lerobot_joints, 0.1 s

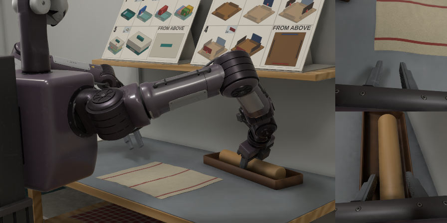R joints -61 130 35 84 -15 23 64, 662 -281 35, 49 45 -75, 86 -37 34, 58. L joints 113 30 -131 72 -43 54 45, 591 130 63, -12 -52 -85, -98 22 0, 33. Torso joints 610. Base. Camera -883 -1075 521, 80 58 -18, 58 -81 -4
{"right_j1.pos": -61.4, "right_j2.pos": 129.5, "right_j3.pos": 35.1, "right_j4.pos": 84.1, "right_j5.pos": -15.0, "right_j6.pos": 23.0, "right_j7.pos": 64.3, "right_grip.pos": 53, "left_j1.pos": 113.4, "left_j2.pos": 29.5, "left_j3.pos": -130.6, "left_j4.pos": 72.4, "left_j5.pos": -43.1, "left_j6.pos": 53.9, "left_j7.pos": 45.3, "left_grip.pos": 30, "t1.pos": 610.4, "forward.pos": 0.0, "left.pos": 0.0, "turn_left.pos": 0.0}

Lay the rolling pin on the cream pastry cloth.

{"right_j1.pos": -61.3, "right_j2.pos": 129.4, "right_j3.pos": 35.0, "right_j4.pos": 84.3, "right_j5.pos": -15.0, "right_j6.pos": 22.9, "right_j7.pos": 64.2, "right_grip.pos": 27, "left_j1.pos": 113.4, "left_j2.pos": 29.5, "left_j3.pos": -130.5, "left_j4.pos": 72.4, "left_j5.pos": -43.1, "left_j6.pos": 53.9, "left_j7.pos": 45.4, "left_grip.pos": 30, "t1.pos": 610.4, "forward.pos": 0.0, "left.pos": 0.0, "turn_left.pos": 0.0}
